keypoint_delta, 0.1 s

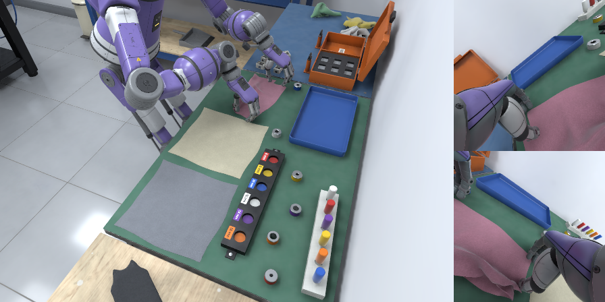R 62 714 859, -8 100 1, 82 7 -57, 42, tips 15 18 124, 21 75 125, 4 75 125, -12 76 122. L 193 697 1027, 4 100 1, -90 3 43, 40, tips 15 -20 124, 21 -75 125, 4 -76 125, -13 -76 122. Base. Camera 731, 0 73 68, 100 0 0

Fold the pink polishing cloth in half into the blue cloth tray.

R504501497496500502504501499t500500500i500499500m500500500 L500502498497500503505499499t500501500i500499500m500500500r500500500 B500500500
